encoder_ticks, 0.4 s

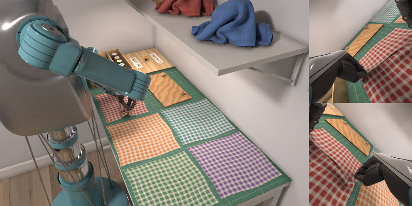R joints 56 3 -114 98 14 -90 117, 313 35 843, 0 0 -100, 100 -6 0, 0, tips 13 47 121, 22 46 124, 3 48 124. L joints -19 25 -14 121 1 -58 25, 325 236 842, 0 0 -100, -100 5 0, 0, tips 14 -43 123, 21 -47 125, 6 -45 124. Torso joints 422. Base. Camera 53 -920 1587, 31 74 -59, 91 -41 -4
2683,2083,754,3162,2208,1019,3376,0,13,47,121,22,46,124,3,48,124,1833,2327,1888,3419,2062,1392,2334,0,14,-43,123,21,-47,125,6,-45,124,422,0,0,2048

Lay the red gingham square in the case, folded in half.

2682,2081,754,3162,2207,1017,3376,0,14,42,121,23,50,124,3,54,125,1833,2327,1888,3419,2062,1392,2334,0,20,-73,107,18,-26,113,5,-36,119,422,0,0,2048
